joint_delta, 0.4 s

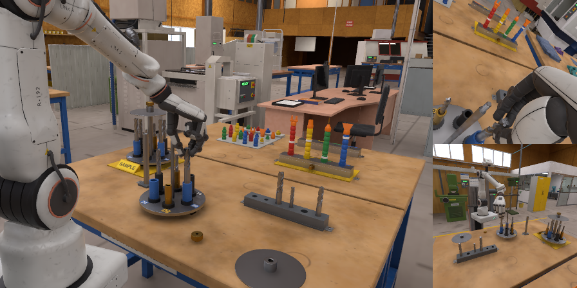R joints 0 -6 123 -55 48 60, 560 -87 214, 3 -3 -100, 71 -71 4, 9, tips 21 51 176, 34 81 178, 9 80 178, -14 61 80, -31 60 73. Torso joints 496. Base. Camera -402 -498 539, 91 30 -28, 32 -95 3

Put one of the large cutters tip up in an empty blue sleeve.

R500506507492489518491t503521493i497488496m499489495r500500500l501499500 B500500500
